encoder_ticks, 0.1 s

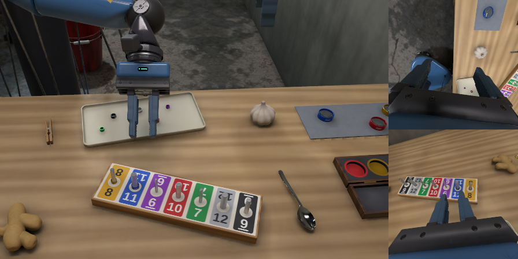R joints -16 -4 92 -53 -75 -99, 497 -273 91, 45 -67 -59, -83 -55 0, 25. L joints -15 23 93 0 -111 -136, 558 90 197, 8 -2 -100, 48 -87 6, 94. Torso joints 769. Camera 805 -637 546, -35 63 -69, 85 52 4
1863,2007,3094,1446,1194,921,25,1881,2306,3111,2049,781,496,94,769

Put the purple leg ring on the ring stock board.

1763,1999,3110,1439,1123,965,25,1881,2306,3111,2049,782,496,94,769
